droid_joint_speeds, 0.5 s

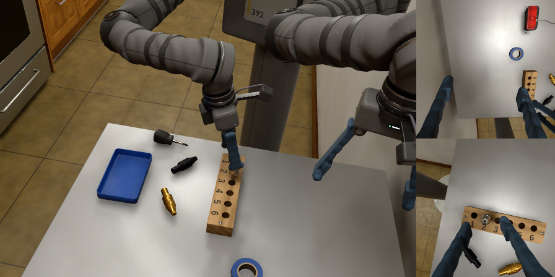R joints 73 11 -70 91 -135 120 -93, 465 68 105, -16 20 -97, 77 64 0, 57. L joints 92 -23 63 77 24 161 62, 589 340 281, 0 0 -100, 11 -99 0, 124. Camera 1099 304 759, -67 -31 -68, -48 88 7

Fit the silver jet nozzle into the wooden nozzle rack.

[-0.09, -0.01, -0.05, -0.01, -0.03, -0.10, 0.04, 0.54, 0.00, 0.00, 0.00, 0.00, 0.00, 0.00, 0.00, 0.00]
